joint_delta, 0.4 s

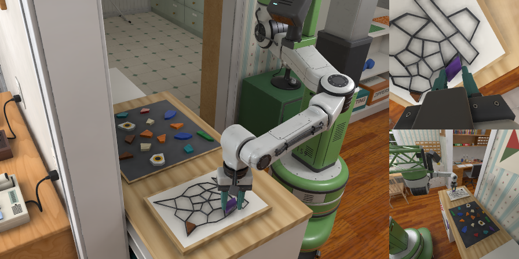R joints -83 81 100 80 -82 -79 120, 735 334 49, 0 0 -100, -87 50 0, 35. Torso joints 448. Base. Camera 1259 919 818, -46 -70 -55, -84 54 3

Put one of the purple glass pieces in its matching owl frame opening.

R502491505493507507503515 B500500500
